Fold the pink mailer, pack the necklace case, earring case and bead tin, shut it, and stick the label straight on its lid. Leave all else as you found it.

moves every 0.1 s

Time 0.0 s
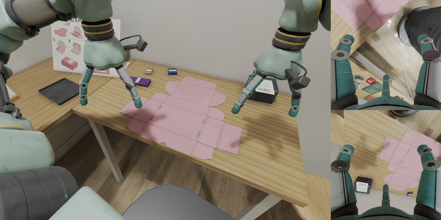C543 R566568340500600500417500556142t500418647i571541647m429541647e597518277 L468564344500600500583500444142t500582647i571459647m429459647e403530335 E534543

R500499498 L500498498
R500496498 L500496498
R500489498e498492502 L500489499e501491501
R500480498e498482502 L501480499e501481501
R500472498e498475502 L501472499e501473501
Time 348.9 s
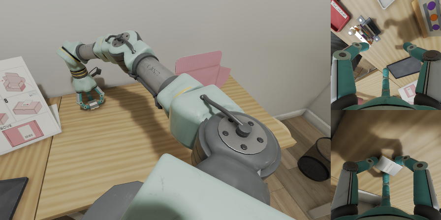C546 R417628392500600500555500417044t500472647i527515647m473516647e479551361 L383597229500600501402501483086t500551647i543475647m456474647e387536158 E440546

Rt500502499i496498499m504498499
Rt500506497i489495496m511495496
Rt500511495i483491492m517492493
Rm517492493
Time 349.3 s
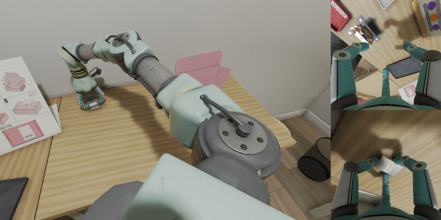C546 R417628392500600500555500417040t500475645i526514646m474514646e479551361 L383597229500600501402501483086t500551647i543475647m456474647e387536158 E440546

Ri483492493
Ri483493494
hold
Ri483494494
Ri483494493
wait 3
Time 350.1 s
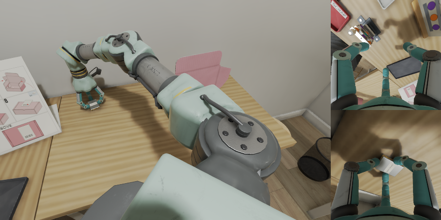C546 R417628392500600500555500417039t500475645i525513646m475514646e479551361 L383597229500600501402501483086t500551647i543475647m456474647e387536158 E440546

Rm517494493
R502499498
hold
hold
Ri482495493m517495493
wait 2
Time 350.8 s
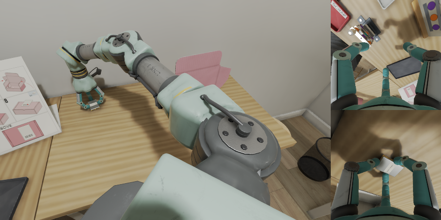C546 R417628392500600500555500417039t500476645i525514646m474514646e479551361 L383597229500600501402501483086t500551647i543475647m456474647e387536158 E440546

R501479499
R503460498
R509449494500503500500t500507497m519495493
R518453488500506500500
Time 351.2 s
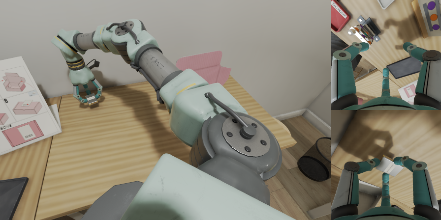C546 R418618392500600500555500416038t500476645i525514646m474514646e482544362 L383597229500600501401501483086t500551647i543475647m456474647e388536158 E440546

R532464479500512500500e540468516
R544474471500517500500
R554482465500521500500
R559487462500523500500
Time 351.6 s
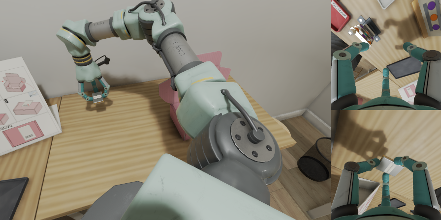C546 R431608383499600500539501408038t500476645i525514646m475515646e499534369 L383597229500600501401501483086t500551647i543475647m456474647e387536158 E440546

R561491461499524500500
R561493460499524499500
R561496460499524499500t500506498m519495493
R561497460500525499500
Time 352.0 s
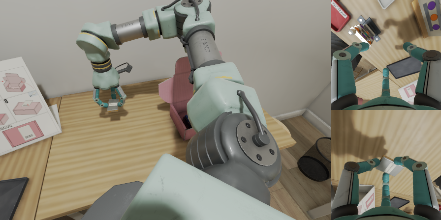C546 R454606368499600500508500400039t500476645i525514646m475515646e521533373 L383597229500600501402501483086t500551647i543475647m456474647e387536158 E440546

R562498461500526500500
R563498462499526500500i482495493e554512497
R564499465499527500500
R565499468499528499500
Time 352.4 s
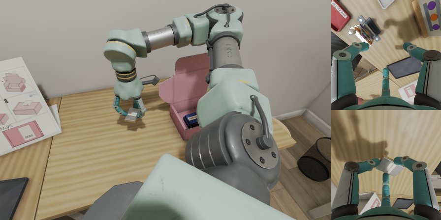C546 R476606356499600501476500403039t500476645i525514646m475515646e542538372 L382597229500600501402501483086t500551647i543475647m456474647e387536158 E440546

R566499477499528499500t500505499
R567499486499528499500i481495493
R568499499500526499500
R569499508500525499500
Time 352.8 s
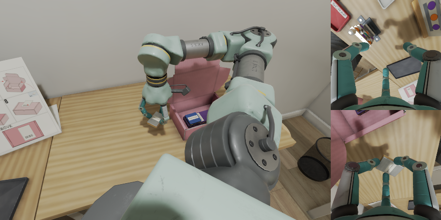C546 R499606352499600500446500416039t500476646i525514646m475515646e565549366 L382597229500600501401501483086t500551647i543475647m456474647e387536158 E440546

R569499516500524499500
R569499519500524499500e561541452
R569499521500524499500m520495493e554529450
R569499523500524499500e550513449
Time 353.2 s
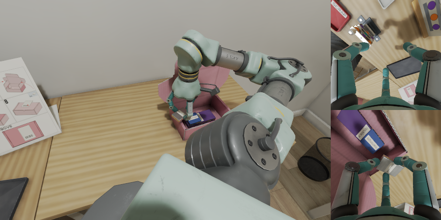C546 R522606359499600500424499435039t500476646i525514646m475515646e587564349 L382598229500600501402500483086t500551647i543475647m456474647e386536158 E440546

R569499526500524499500
R568498527500523499500
R564498527500522499500e530488461
R557498525501520499500i481496493
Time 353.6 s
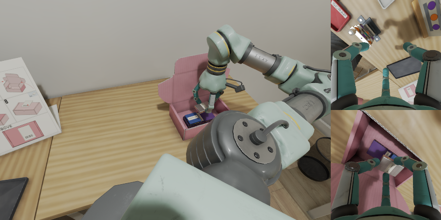C546 R544606368499600499409499458039t500476646i525514646m475515646e601565333 L382598229500600501401500483086t500551647i543475647m456474647e386536159 E440546

R539498517501514499500m520496492
R520498508
Rm519496493
hold
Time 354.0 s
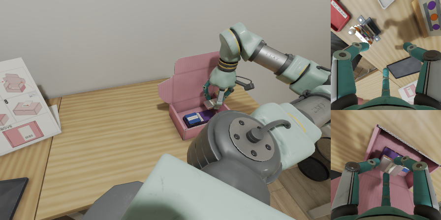C546 R552606372500600500406500467039t500476645i525515646m475515646e605562327 L382598229500600501402500483086t500551647i543475647m456474647e386536159 E440546

Rt500504499
hold
hold
R500499499t500504498
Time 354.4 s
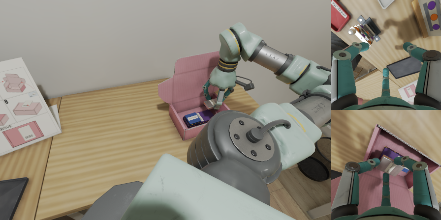C546 R552606372500600500406500466039t500476646i525515646m475515646e605562327 L382598229500600501401500483086t500551647i543475647m456474647e386536159 E440546

R499499499
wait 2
R500498499
hold
Ri481496493
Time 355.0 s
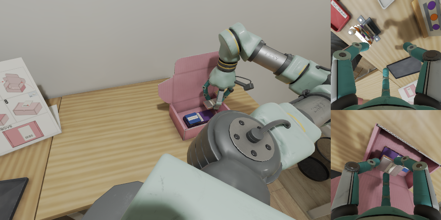C546 R551606372500600500406500466039t500476645i525515646m475515646e604562328 L382598229500600501402500483086t500551647i543475647m456474647e386536159 E440546

R498505499t500503499
R493516499500498500500
R492527499
R494535499
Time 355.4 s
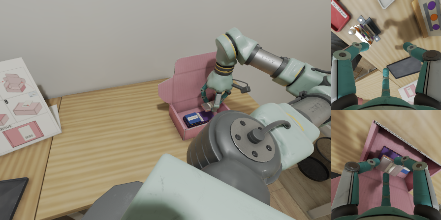C546 R550611372500600500406500465039t500476645i525515646m475515646e604564328 L382598229500600501402500483086t500551647i543475647m456474647e386536159 E440546

R498535499500499500500e498520497
R500529499
R501520499
R501511499
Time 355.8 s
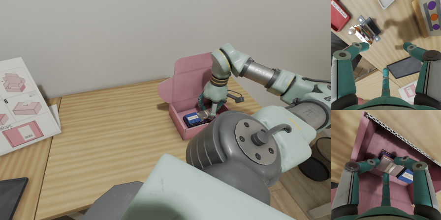C546 R549621372500600500407500464039t500476645i525515646m475515646e603570327 L382597229500600501402500483086t500551647i543475647m456474647e386536159 E440546

hold
hold
hold
Rt500503499i486496495m514496495
Rt500501500i495499499m505499499
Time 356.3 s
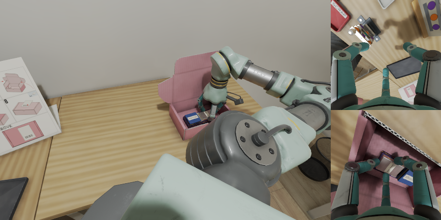C546 R549623372500600500407500464039t500476645i525515646m475515646e603570327 L382597229500600501402500483086t500551647i543475647m456474647e386536159 E440546

Rt500499500i501500500m499500500
Rt500498500i501501500m498501500
Rt500497500i502502500m498502500
Rt500495500i503502500m497503500
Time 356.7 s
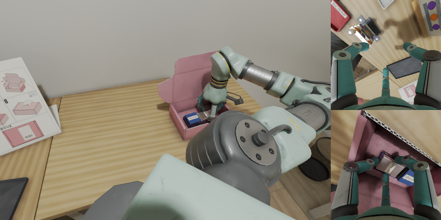C546 R549623372500600500407500464045t500473646i528516646m472516646e603570327 L382597229500600501402500483086t500551647i543475647m456474647e386536159 E440546

Rt500491500i505503500m495503500
Rt500491501i503502500m497501500
Rt500492501
Rt500494501
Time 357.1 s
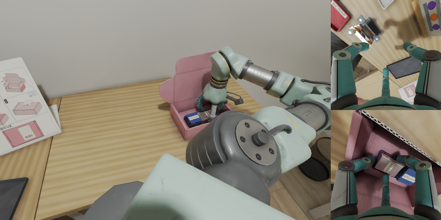C546 R549623372500600500407500464057t500463647i531518646m469518646e603570327 L382597229500600501401500483086t500551647i543475647m456474647e386536159 E440546

hold
hold
hold
R500479499t500508500i493496500m507496500
R500460499t500512500i490494500m510494500
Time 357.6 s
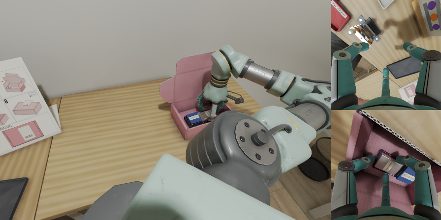C546 R549620372500600500407500464050t500465647i528516647m472516646e603570327 L382597229500600501401500483086t500551647i543475647m456474647e386536159 E440546

R500444499t500513500e500475509
R500442498t500505499i495497499m505497499
R500441498t500512496i485491494m515491494
R500442498t500504499i496498499m504498499
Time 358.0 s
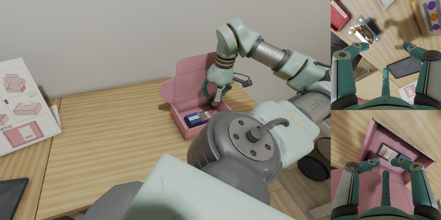C546 R549603372500600500407500464029t500476646i519511645m481511645e603561330 L382598229500600501402500483086t500551647i543475647m456474647e386536159 E440546

R500441499t500508497i491495496m508495496e499461509
R499442499t500496502i506504503m494504503e497457507 Le500501501
R495444497500496500500m494504503e495456507
R488448494500491500500i507504503
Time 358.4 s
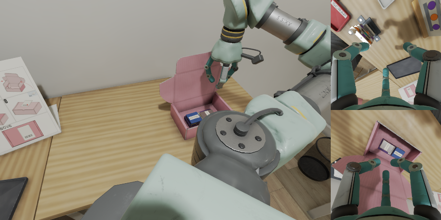C546 R548580371500600500407500462029t500477646i519511646m481511646e603546332 L382597229500600501402500483086t500551647i543475647m456474647e386536159 E440546

R472457489500479500500
R457466483500468500500e477474527
R441476478500456500500e466481539
R433484475500450500500
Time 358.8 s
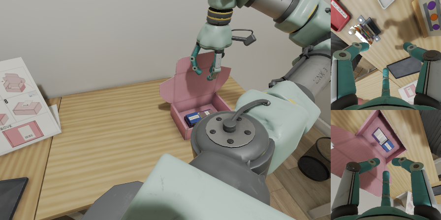C546 R533569366500600500429501429032t500476647i521512646m480512646e595536340 L382597230500600501401500483086t500551647i543475647m456474647e386536159 E440546

R434491475500451500500
R440495477499455501500
R449497480499462501500
R465498485499473501500
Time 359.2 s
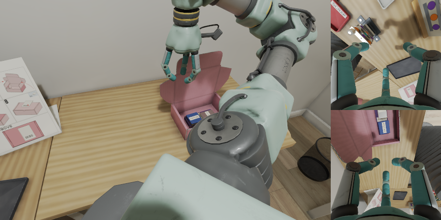C546 R512568358501600500475500403032t500476647i521512646m480512646e578537357 L382598229500600501401500483086t500551647i543475647m456474647e387536159 E440546

R479498491500484501500
R490498494500492501500
R493499496500494501500e488507507
R494500496500494500500e492500504
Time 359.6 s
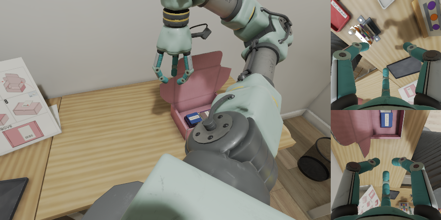C546 R508568356500600500486500401032t500476647i521512646m479512646e570541363 L382598229500600501401500483086t500551647i543475647m456474647e387536158 E440546

R492500496500494500500e494492502
R491499495500493500500e495487501
R491498495500493500500
R492498496500493500500
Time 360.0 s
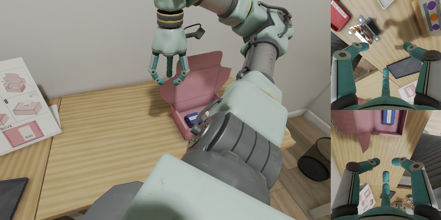C546 R504568355500600500495500400032t500476647i521512646m479512646e568538363 L382598229500600501402500483086t500551647i543475647m456474647e387536158 E440546

R492499496500494500500
R492499496500493501500
R492499495500493501500
R492498495500493501500
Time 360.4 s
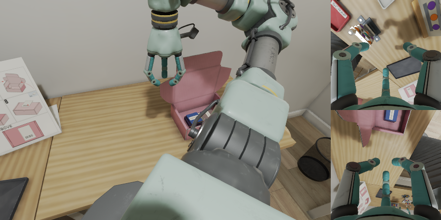C546 R501568354500600500503500400032t500476647i521512646m479512646e567532363 L382598229500600501401500483086t500551647i543475647m456474647e387536158 E440546

R492499496500494500500
R492499496500494500500
R492499496500493500500
R483498493500487500500
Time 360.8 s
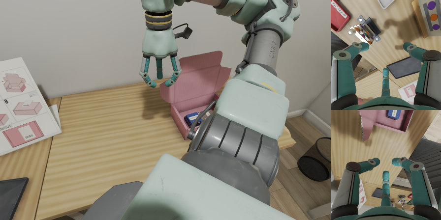C546 R499568353500600500510500400032t500476647i521512646m479512646e566528362 L382598229500600501401500483086t500551647i543475647m456474647e387536158 E440546

R468498487500475500500
R452498481500464500500
R438499476500454501500
R430499473500448501500
